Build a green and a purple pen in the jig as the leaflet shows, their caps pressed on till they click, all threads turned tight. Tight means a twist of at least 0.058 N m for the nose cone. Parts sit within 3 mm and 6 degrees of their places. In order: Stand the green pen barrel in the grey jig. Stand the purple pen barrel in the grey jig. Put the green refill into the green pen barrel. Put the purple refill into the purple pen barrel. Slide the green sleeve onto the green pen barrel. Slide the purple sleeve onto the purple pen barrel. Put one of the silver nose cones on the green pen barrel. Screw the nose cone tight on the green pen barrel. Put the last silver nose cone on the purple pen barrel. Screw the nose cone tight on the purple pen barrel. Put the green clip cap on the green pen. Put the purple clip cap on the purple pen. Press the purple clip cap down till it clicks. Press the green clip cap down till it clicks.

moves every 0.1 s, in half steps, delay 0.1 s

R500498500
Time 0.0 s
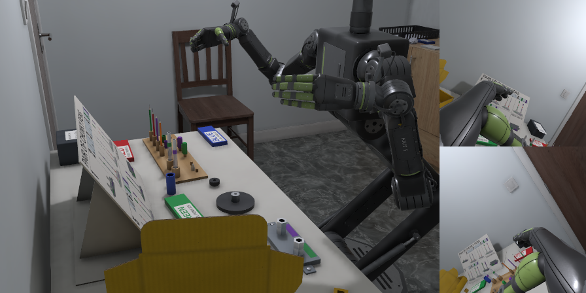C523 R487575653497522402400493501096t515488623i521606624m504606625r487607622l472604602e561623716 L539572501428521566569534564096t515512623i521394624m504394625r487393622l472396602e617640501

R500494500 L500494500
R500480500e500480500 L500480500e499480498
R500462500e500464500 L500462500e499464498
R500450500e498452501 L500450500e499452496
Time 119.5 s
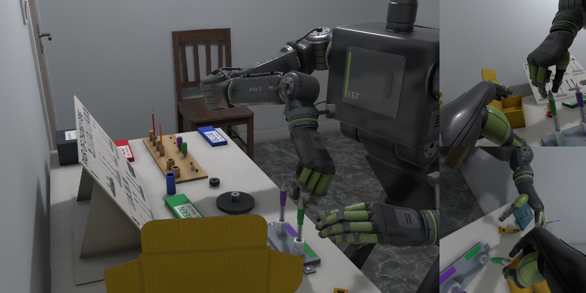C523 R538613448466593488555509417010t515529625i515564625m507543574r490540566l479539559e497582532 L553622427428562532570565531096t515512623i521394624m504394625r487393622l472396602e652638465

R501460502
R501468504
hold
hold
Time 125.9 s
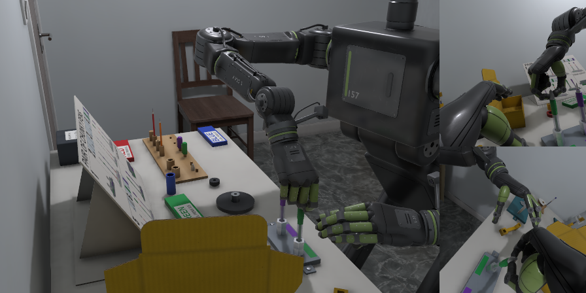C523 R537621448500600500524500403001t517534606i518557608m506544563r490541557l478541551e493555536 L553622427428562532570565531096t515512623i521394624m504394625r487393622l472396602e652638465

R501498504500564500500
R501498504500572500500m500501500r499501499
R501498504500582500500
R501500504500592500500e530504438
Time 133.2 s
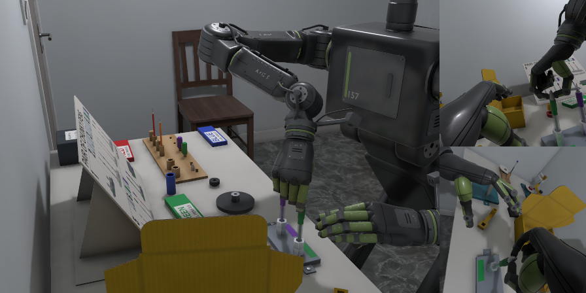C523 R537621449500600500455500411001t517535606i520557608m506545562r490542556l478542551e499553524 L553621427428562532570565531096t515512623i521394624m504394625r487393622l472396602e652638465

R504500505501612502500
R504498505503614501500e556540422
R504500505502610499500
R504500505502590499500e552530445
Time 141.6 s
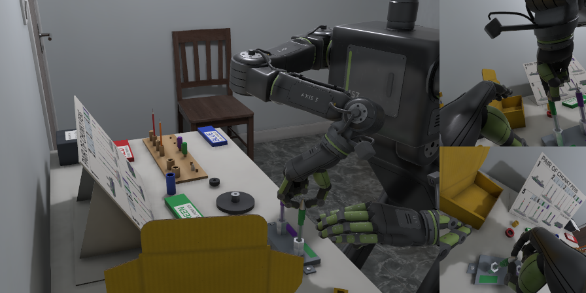C523 R538621449500600501400500492006t517532606i519560608m507545563r490543556l478542551e510563508 L553622427428562532570565531096t515512623i521394624m504394625r487393622l472396602e652638465

R497496503500390500500t500499500i499503500m500499505r500498503l500499501
R497498503500390500500m500499506r500498506l501498505
R498496501500388500500m500500506r500499504l500499504e445488587
R498498501499388498500m500500506r500500503l501499506
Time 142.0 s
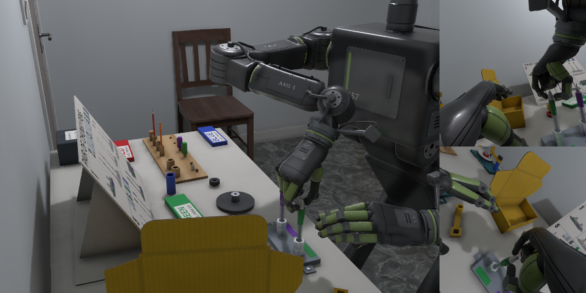C523 R538621449500600501437501422009t517530606i518564608m507544568r490541560l478540554e498562525 L553621427428562532570565531096t515512623i521394624m504394625r487393622l472396602e652639464

R500498500499400498500m500500505r500500502e467492568
R500498500499414498500l501499503
R499496498499424498500r500500502
R499498498499430498500m500500501r500500502l500500501
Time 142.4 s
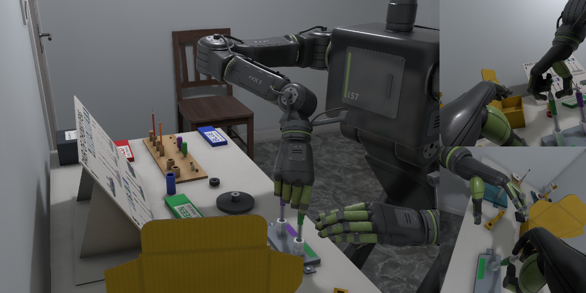C523 R537621448500600501502501400009t517530606i518564608m507544573r490541563l479539558e493560535 L553622427428562532570565531096t515512623i521394624m504394625r487393622l472396602e652639464

R500498500497438499500l500500501
R500498500497440499500r500500502
R500498500500438500500
R503498501500434500500
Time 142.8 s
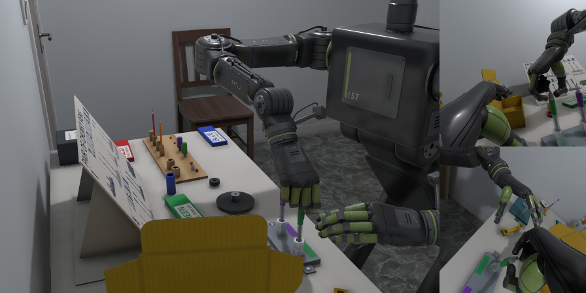C523 R537621448500600500547500412009t517530606i518564608m507544574r490541565l479539559e493563536 L553622427428562532570565531096t515512623i521394624m504394625r487393622l472396602e652639464

R503498501500428500500
R501498502500424500500e518534463
R503498501498414501500
R503498501498404501500
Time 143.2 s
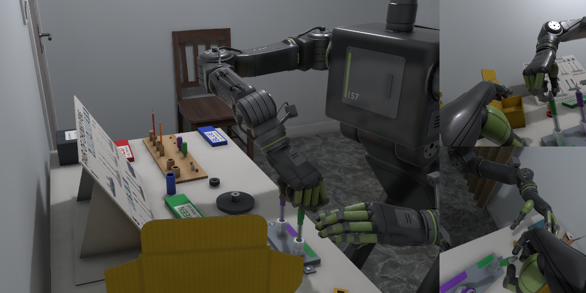C523 R537621447500600500585500448009t517530606i518564608m507544574r490541566l479539560e497571528 L553621427428562532570565531096t515512623i521394624m504394625r487393622l472396602e652638465

R505500502500396500500e552508417
R505498502500394500500e562486409
R503498503500410500500
R501496502499436503500
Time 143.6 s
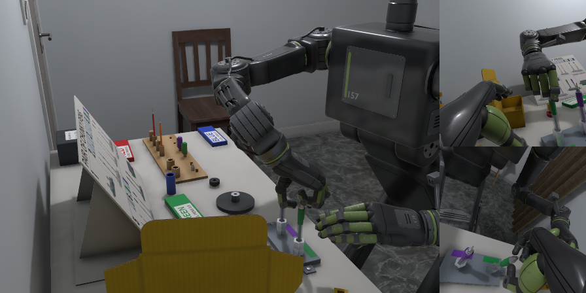C523 R539621447501600500598499519009t517530606i518564608m507544574r490541566l479539560e508571511 L553622427428562532570565531096t515512623i521394624m504394625r487393622l472396602e652638465

R500498504499464503500
hold
hold
hold
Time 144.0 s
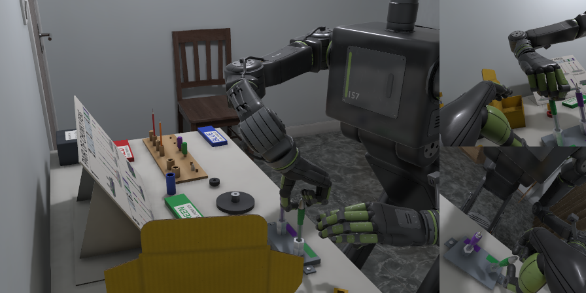C523 R538621448501600500591500540009t517530606i518564608m507544574r490541566l479539560e511570508 L553622427428562532570565531096t515512623i521394624m504394625r487393622l472396602e652638465

hold
hold
R501498502
R501498502
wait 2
Rt500505501i500494500
R501498502500502500500
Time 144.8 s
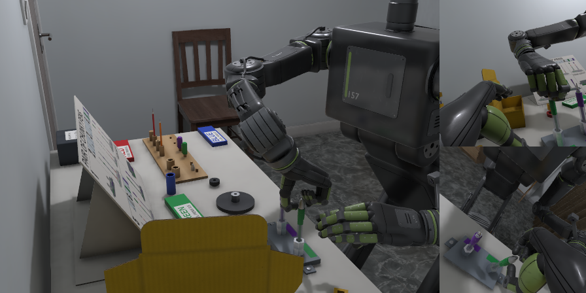C523 R538621447500600500592500540009t517530606i518564608m507544574r490541566l479539560e512570507 L553622427428562532570565531096t515512623i521394624m504394625r487393622l472396602e652638465

Ri500494499
R501498502500504500500i501494500
R501498502500504500500t501499499i501498499
R500498504500506500500t501501497i501496497m500500498r500500498l500500498
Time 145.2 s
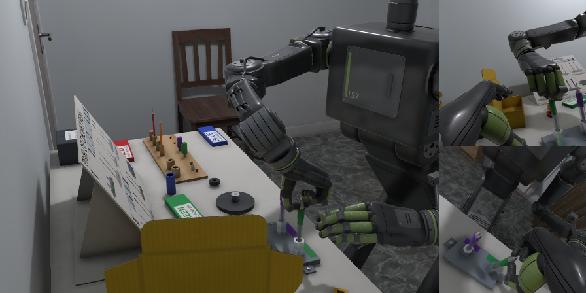C523 R539621447500600500592500538002t517534607i518557609m507544574r490541566l479539560e511570508 L553622427428562532570565531096t515512623i521394624m504394625r487393622l472396602e652638465

R500498504500524500500t501505496i501495496m500500497r500500497e480496522
R499498503500548500500m500500497l501500497
R497498503500576500500t501507497i501493497m500500497r500500497
R497498503498596501500m500500497r500500497l501501497e440498580
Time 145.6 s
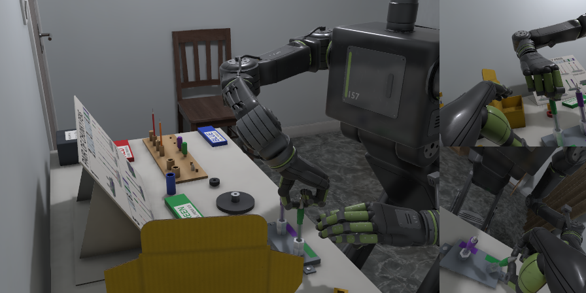C523 R538621447500600500599500514001t518534605i519557607m507544571r491541563l479539557e504571515 L553622427428562532570565531096t515512623i521394624m504394625r487393622l472396602e652638465

R495498504498602501500t501508496i501492496m500500497
R498498505500598500500i502491496m500500497r499500497l500500498
R500498504499588498500m500500497l500500498e467464561
R500498504498578501500m500500497r500501497l500500498
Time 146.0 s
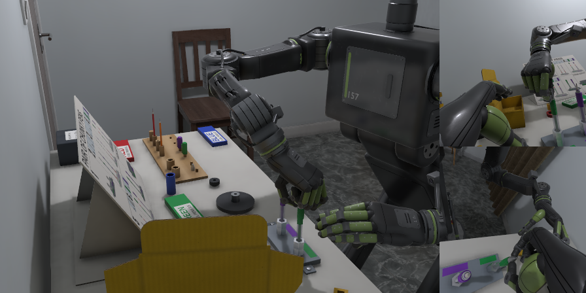C523 R538621447500600501584501445001t517535606i519557608m507544567r490540559l479540554e495566531 L553622427428562532570565531096t515512623i521394624m504394625r487393622l472396602e652639464

R500498504498572501500
R500498504498568501500m500501497r500501498l500501498
R500498504500564500500
R500498506500558500500
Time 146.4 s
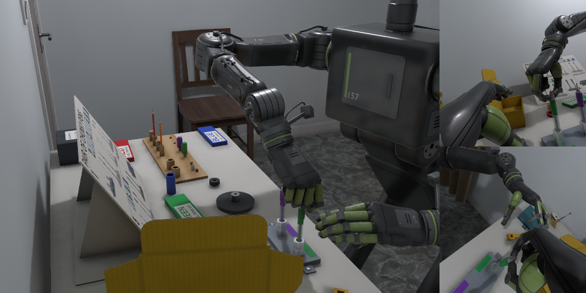C523 R537621448500600500545500411001t517535606i520557608m507544564r490541557l479541552e493555535 L553622427428562532570565531096t515512623i521394624m504394625r487393622l472396602e652639464

R502498506501560502500t502508496r499502499l500501499
R502498506501564502500
R502498506501570502500
R502500506499578503500
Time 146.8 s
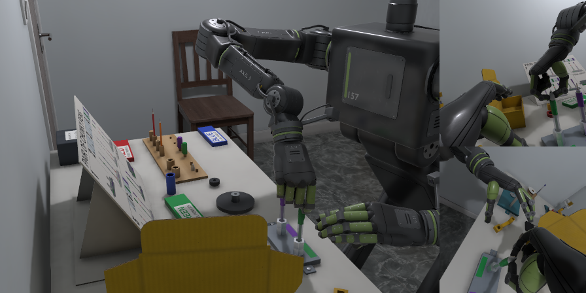C523 R537621448501600501501501400001t517535606i520557608m507545563r490543556l478542551e495551533 L553622427428562532570565531096t515512623i521394624m504394625r487393622l472396602e652639464

R504500505499592503500
R504500505501604502500e537510427
R503500503501608502500
R505500502501608502500
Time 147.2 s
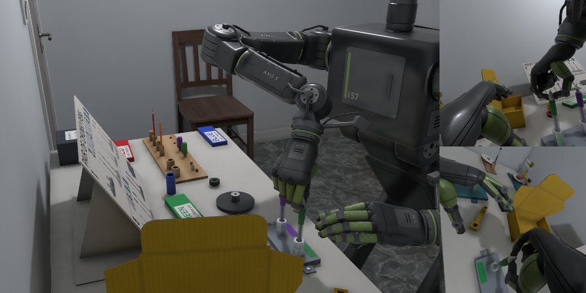C523 R537621449501600500437501422001t517535606i520557608m507545563r489543556l478542551e501554520 L553621427428562532570565531096t515512623i521394624m504394625r487393622l472396602e652638465

R505498502501610502500e556560422
R505498502503606501500
R505498502503588501500
R505498502503564503500
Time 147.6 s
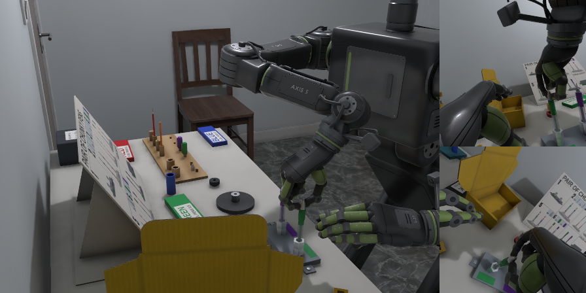C523 R538621449501600500401501488001t517535606i520557608m507545563r489543556l478542551e512564507 L553622427428562532570565531096t515512623i521394624m504394625r487393622l472396602e652639464

R503498503501534502500
R503498501501512502500t504508496i501491494
hold
hold
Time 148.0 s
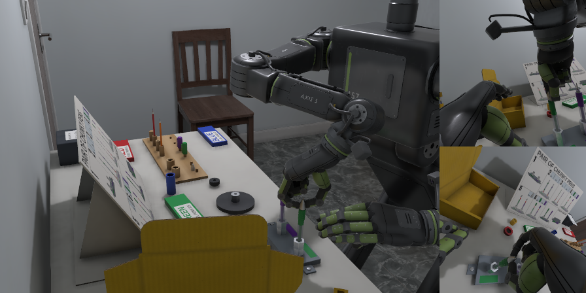C523 R538621449500600500401500511001t517535606i520557608m507545563r489543556l478542551e515566504 L553622427428562532570565531096t515512623i521394624m504394625r487393622l472396602e652639464

R503498501500498500500t502506498i500493496
R502498499500492500500t500502499i500497499
R500498500502474499500t499499500i500501500
R501498502502452499500t499497500i500503500
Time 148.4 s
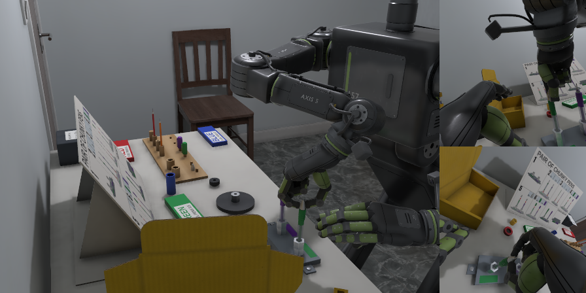C523 R538621449500600500400500506002t518534606i519557609m507545563r489543556l478542551e513565505 L553622427428562532570565531096t515512623i521394624m504394625r487393622l472396602e652639464

R499498503500424500500t500495500i500505500
R496498501500402500500
R496498501500392500500t500499500i500504500m500500501r500499501l500500501e437496577
R496498501500390500500i499502499m500499505r500498504l500498504
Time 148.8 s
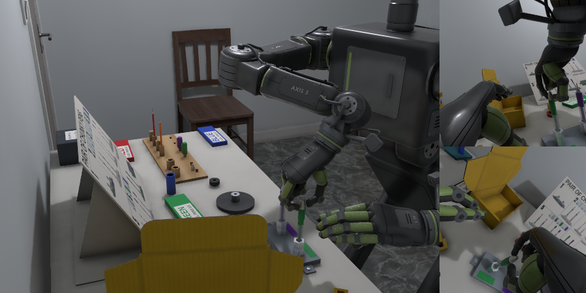C523 R538621449500600501414501449009t517530606i519562609m507545563r489543556l478542551e503562517 L553622427428562532570565531096t515512623i521394624m504394625r487393622l472396602e652639465

R498498501499392498500t500501500m500499506l501497504
R498498501499394498500m499500506r500499506l501499504e460496577
R500496500497406499500i499500500m499500506l501500502
R499496498497416499500m500500505r500500502l500500502
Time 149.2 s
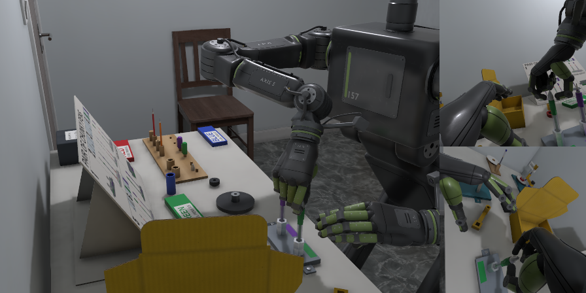C523 R538622449500600501475501403008t517530606i518564608m506544570r490541561l478540555e494562532 L553622427428562532570565531096t515512623i521394624m504394625r487393622l472396602e652639464

R500498500499426498500r500500502l500500502e489488528 Le498500501
R497498499499432498500r500500502
R497496499498436501500m500500501l501500502
R500496500498440501500r500500502
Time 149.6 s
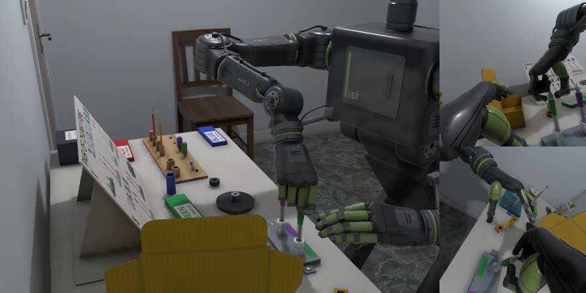C523 R537621448500600500529500404008t517530606i518564608m507544574r490541564l478540558e493560536 L553622427428562532570565531096t515512623i521394624m504394625r487393622l472396602e652639465

R503498501500440500500
R503500501500434500500r500499501l500500501
R503498501500428500500
R503498501500424500500
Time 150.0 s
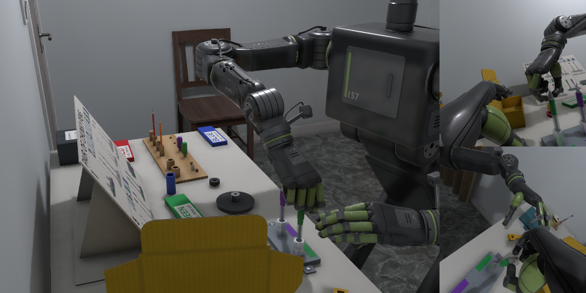C523 R537621447500600500568500427008t517530606i518564608m507544574r490540566l478539559e494568533 L553622427428562532570565531096t515512623i521394624m504394625r487393622l472396602e652639465

R503498501500414500500
R503500501498404501500e540518430
R504500500498396501500
R505498502500396500500e562486413
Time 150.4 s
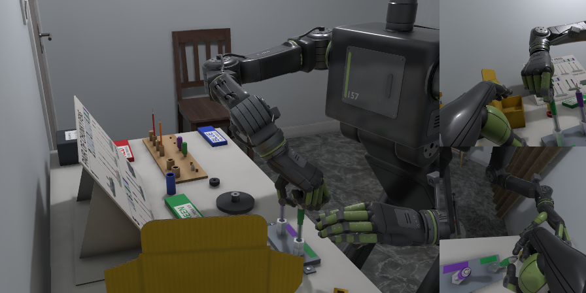C523 R538622447500600500599500483008t517530606i518564608m507544574r490540566l478539559e502572519 L553622427428562532570565531096t515512623i521394624m504394625r487393622l472396602e652638465

R503498503500412500500
R501496504500434500500
R500498504501464502500
hold
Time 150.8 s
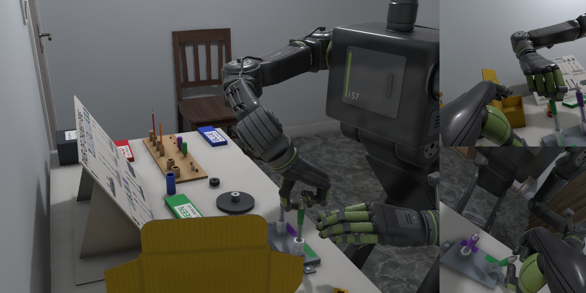C523 R539621447501600500592499540008t517530606i518564608m507544574r490540566l478539559e512570507 L553622427428562532570565531096t515512623i521394624m504394625r487393622l472396602e652639465

hold
hold
R501498502500502500500t501505500i501495500
R501498502
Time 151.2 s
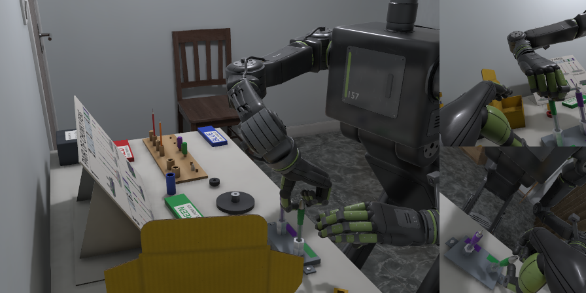C523 R538621447500600500591500542008t517531606i518564608m507544574r490540566l478539559e512570507 L553622427428562532570565531096t515512623i521394624m504394625r487393622l472396602e652639465

R501498502498504501500t500504500i500495500
Ri500495500
R500498504500504500500t500499499i500498498
R500498504500506500500t501502498i501496497m500500497r500501498l501500498
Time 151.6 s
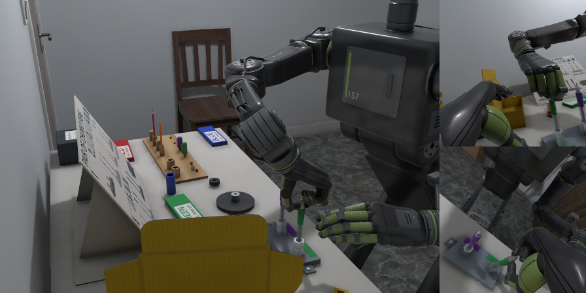C523 R538621447500600500592500539002t517534607i518558609m507544574r490540566l478539559e511570508 L553622427428562532570565531096t515512623i521394624m504394625r487393622l472396602e652639465

R501498502500524500500t501506496i501494496r500500497
R500498500500548500500m500500497l501500497e467498538
R497498503500576500500t500508497i501493497m500500497r500500497
R495498504500596500500t501508497i502492497m500500497r500500497l501500498
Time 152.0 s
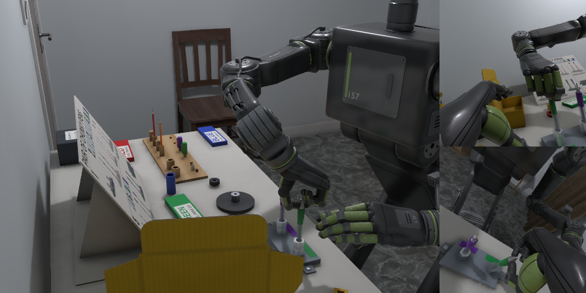C523 R538622447500600500599500515001t518535605i519557607m507544571r490540563l479539557e505570515 L553622427428562532570565531096t515512623i521394624m504394625r487393622l472396602e652639465

R495498504497602499500m500500497r500500497l500500498e443494587
R497498503497600499500m500500497r500500497l500500498
R498498505497590499500t502508496i501491496m500500497l500500498
R500498504500582500500m500500497r500501497l500501498e475456548
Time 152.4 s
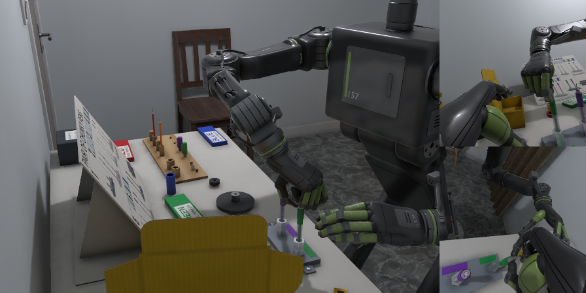C523 R537621447500600500584500446000t517535605i520557608m507544567r490540560l479540554e495567531 L553621427428562532570565531096t515512623i521394624m504394625r487393622l472396602e652638465

R500498504500572500500
R500498504498566501500m500501498l500501498
R500500504500562500500
R500500504500560500500m500501498r500501499l500501499e504452500
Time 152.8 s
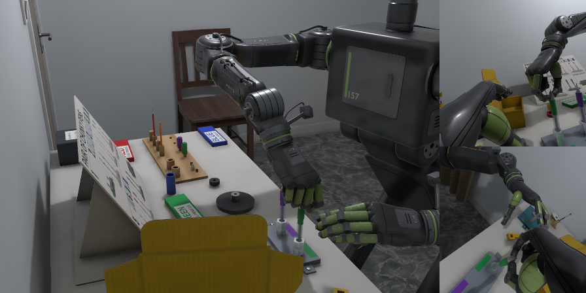C523 R537621448500600500546500411001t517535606i520557608m507544564r490541557l478541552e493556536 L553622427428562532570565531096t515512623i521394624m504394625r487393622l472396602e652639465

R500500504500562500500
R500500506500564500500
R501500504499570498500r500502499
R501500504500578500500
